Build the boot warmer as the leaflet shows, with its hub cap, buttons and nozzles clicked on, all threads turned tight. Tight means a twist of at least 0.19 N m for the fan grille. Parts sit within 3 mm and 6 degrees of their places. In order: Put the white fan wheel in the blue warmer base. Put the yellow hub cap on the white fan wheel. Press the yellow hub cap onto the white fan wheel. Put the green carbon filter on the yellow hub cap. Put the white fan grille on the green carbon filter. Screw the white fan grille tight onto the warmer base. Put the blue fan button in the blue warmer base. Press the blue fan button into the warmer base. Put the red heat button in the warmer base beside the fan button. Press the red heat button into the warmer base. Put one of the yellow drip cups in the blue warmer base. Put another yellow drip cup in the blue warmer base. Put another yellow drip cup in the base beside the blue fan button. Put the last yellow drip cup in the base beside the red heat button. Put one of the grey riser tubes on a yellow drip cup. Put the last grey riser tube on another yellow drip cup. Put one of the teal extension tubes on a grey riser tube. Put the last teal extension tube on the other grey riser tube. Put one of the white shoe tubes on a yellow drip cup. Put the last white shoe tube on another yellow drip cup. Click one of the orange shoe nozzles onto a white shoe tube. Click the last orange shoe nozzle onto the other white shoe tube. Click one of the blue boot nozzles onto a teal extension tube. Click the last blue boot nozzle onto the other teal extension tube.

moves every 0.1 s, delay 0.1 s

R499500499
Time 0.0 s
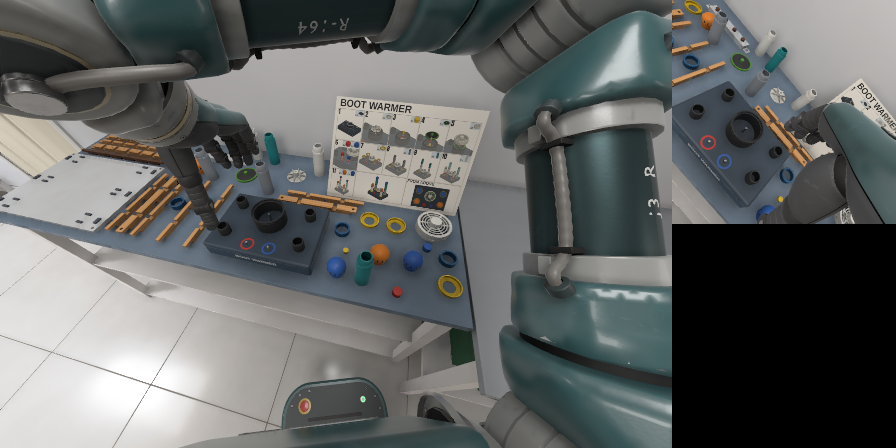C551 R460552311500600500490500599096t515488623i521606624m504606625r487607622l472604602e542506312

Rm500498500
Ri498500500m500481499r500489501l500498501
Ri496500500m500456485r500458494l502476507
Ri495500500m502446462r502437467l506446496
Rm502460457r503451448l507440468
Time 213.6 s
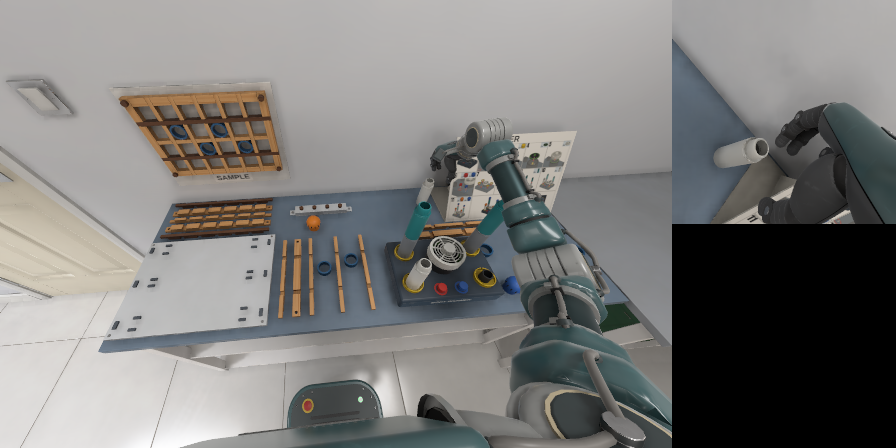C551 R585618401522597505473501596053t515513624i524581626m507580625r490540566l479539560e593590296

R497523528502499496500
R497524518
R499519509
hold
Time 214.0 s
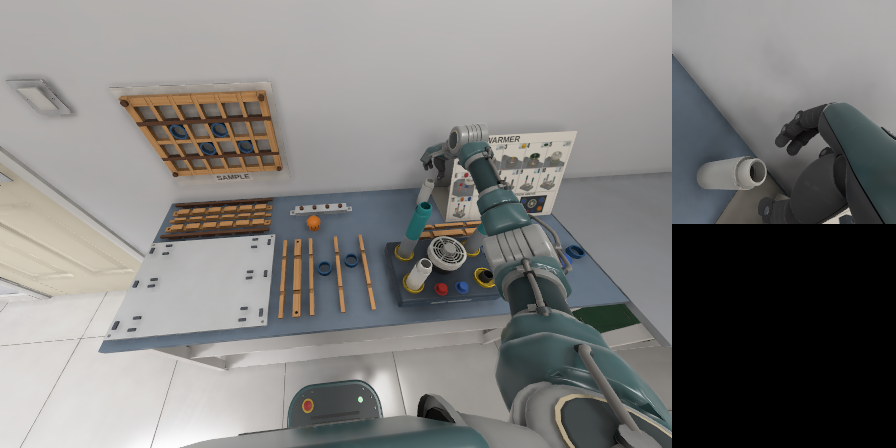C551 R584628414526596507472501596053t515513624i524581626m507580625r490540566l479539560e582588305

R499501499
R498499498
hold
hold
hold
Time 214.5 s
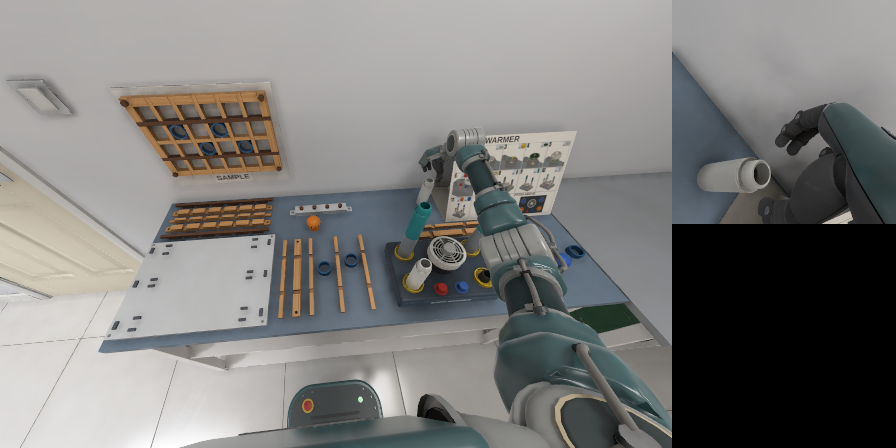C551 R584630414527596507472501596053t515513624i524581626m507580625r490540566l479539560e581589306

R498498498
hold
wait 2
R500511499
R500523498
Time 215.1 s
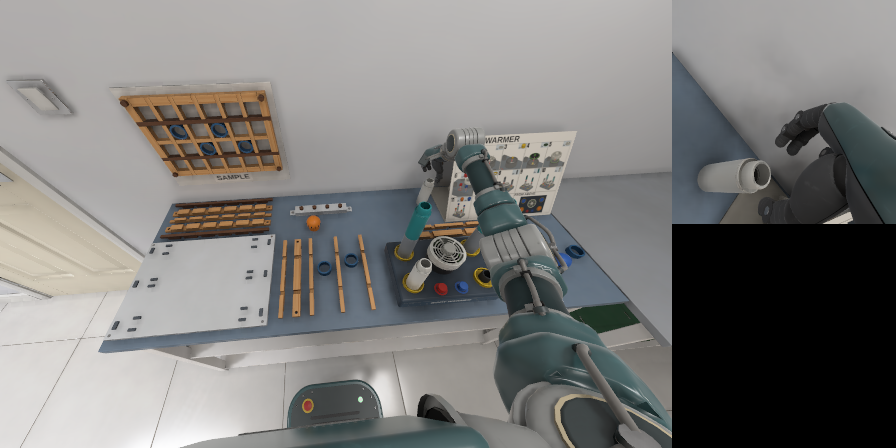C551 R584629414527596507472501596053t515513624i524581626m507580625r490540566l479539560e581589306

R500529498
R500525498501500499500
R499518498
R498513498
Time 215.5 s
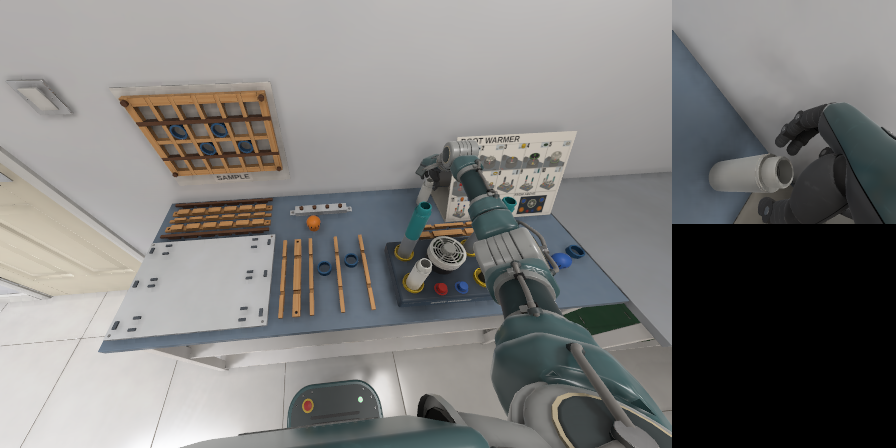C551 R584640414527596507472500596053t515513624i524581626m507580625r490540566l479539560e579592305

R499505499
hold
hold
hold
hold
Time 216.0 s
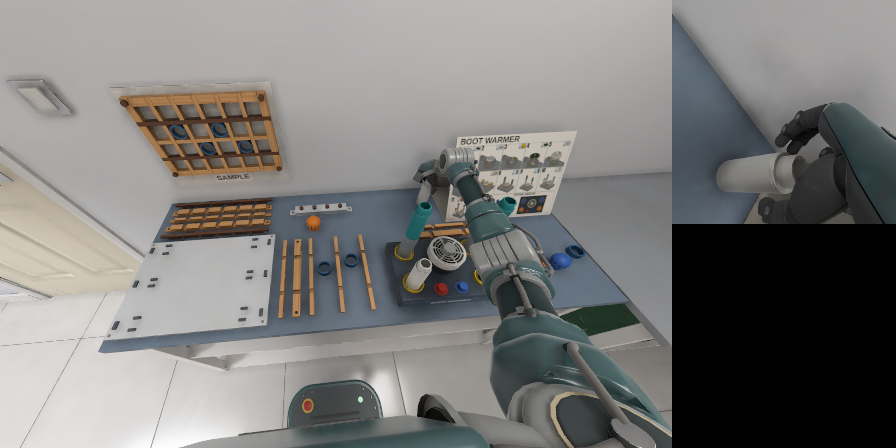C551 R584643414527596508472500596053t515513624i524581626m507580625r490540566l479539560e578593305

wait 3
Rt500505500i500495500m500495500
hold
Rt500505500i500495500m500495500
Rt500504500i500495500m500495500
Rt500504500i500494500m500495500
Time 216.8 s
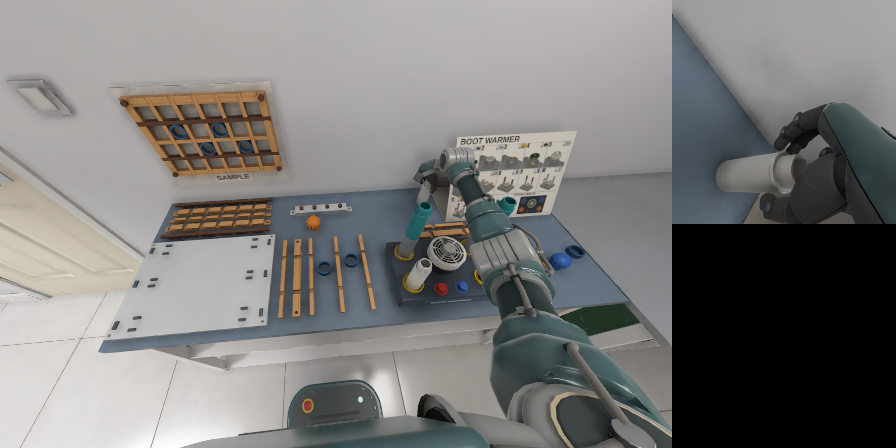C551 R584643414527596508472500596044t515517624i524576626m507576625r490540566l479539560e578593305

Rt500504500i500494500m500495500
Rt500504500i500494500m500495500
Rt500501500i499499500m500499500
Rt501514497i499494498m499494498r500500499l500500499
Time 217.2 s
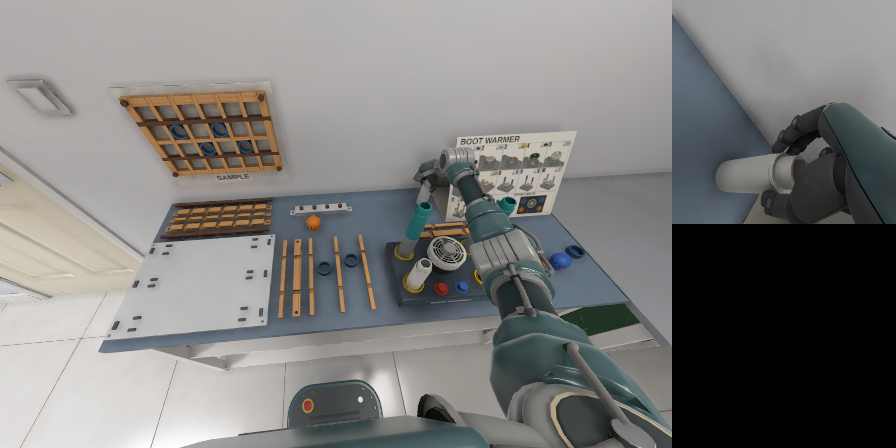C551 R584643414527596508472500596035t515520624i524570626m507571626r490540566l479539560e578593305

R500499498t502528492i498487496m499488495r500500497l501500497
Rt504537487i498482495m499483493
Rt504535487i498482494r500500497l501500497
R498494498t504535487i497481494m500482493r500500497
